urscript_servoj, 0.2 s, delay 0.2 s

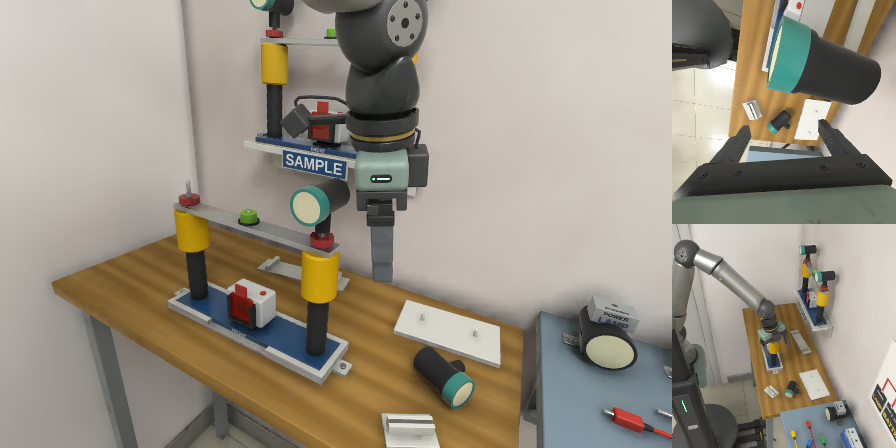R joints 64 18 -52 116 23 43 32, -106 -449 223, -6 -20 -98, 35 -92 17, 97. Torso joints 517. Base. Camera -216 -95 394, 41 -83 -38, -88 -46 7
servoj([1.1141, 0.3136, -0.9008, 2.0159, 0.3990, 0.7481, 0.5567])
rq_move(31)
set_torso([0.517])
set_base([0.000, 0.000, 0.0000])

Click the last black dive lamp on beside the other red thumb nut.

servoj([1.2424, 0.3436, -0.7638, 2.1611, 0.4681, 0.3454, 0.2476])
